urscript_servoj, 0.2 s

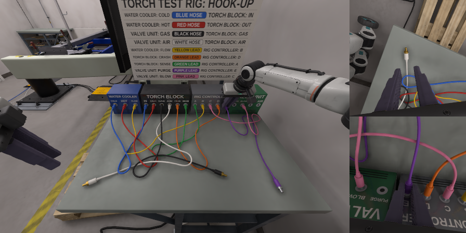R joints 93 29 -103 52 89 -59 26, 726 -274 79, 44 1 -90, -1 100 1, 13. L joints 81 87 -59 127 106 -96 -14, 337 329 179, 10 -17 -98, 84 54 0, 27. Torso joints 370. Base. Head 1 41. Camera 155 1 488, 76 1 -65, 1 -100 0
servoj([1.6288, 0.5006, -1.8001, 0.9108, 1.5486, -1.0288, 0.4512]) # right
rq_move(228) # right
servoj([1.4056, 1.5151, -1.0306, 2.2221, 1.8498, -1.6818, -0.2512]) # left
rq_move(202) # left
set_torso([0.370])
set_base([0.000, 0.000, 0.0000])
set_head([0.0098, 0.7100])

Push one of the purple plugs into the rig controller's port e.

servoj([1.6285, 0.5008, -1.7996, 0.9105, 1.5491, -1.0288, 0.4501]) # right
rq_move(201) # right
set_base([0.000, 0.000, 0.0002])
